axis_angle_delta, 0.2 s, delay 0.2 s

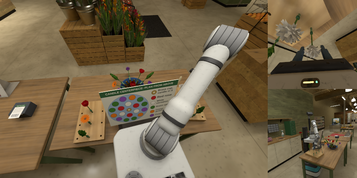R 340 -521 184, -32 -28 -91, 65 -76 0, 58. Base. Head -14 54. Camera -5 132 830, 57 -14 -81, -24 -97 0

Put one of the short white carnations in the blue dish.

position: 0.5 0.3 8.6; rotation: -0.15 -0.97 -0.18 0.1; gripper: 5.4
base: 0.0 0.0 0.0
